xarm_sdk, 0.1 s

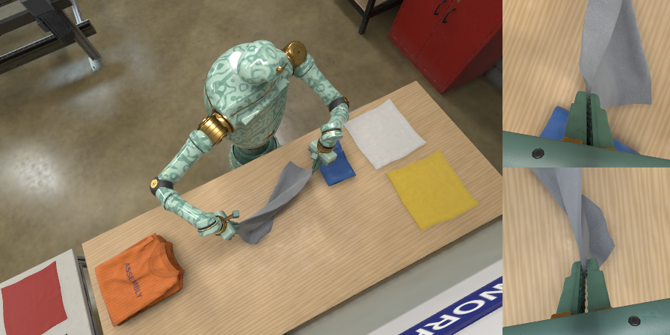R 370 -446 1000, 19 34 -92, 97 -18 14, 5. L 446 -26 1000, 8 -39 -92, -98 14 -15, 3. Base. Camera 631 -468 2189, -31 20 -93, 72 69 -9
right.set_servo_cartesian([370.1, -445.7, 1000.4, 171.5, -21.6, 82.9])
right.set_gripper_position(40)
left.set_servo_cartesian([446.4, -25.6, 1000.0, -171.0, -21.6, -101.5])
left.set_gripper_position(20)
base.move(0.0, 0.0, 0.0)

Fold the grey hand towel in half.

right.set_servo_cartesian([387.2, -429.0, 1000.9, 171.5, -21.6, 84.4])
right.set_gripper_position(54)
left.set_servo_cartesian([451.2, -7.5, 1000.6, -171.0, -21.6, -100.0])
left.set_gripper_position(3)
base.move(-4.5, -5.5, -1.4)
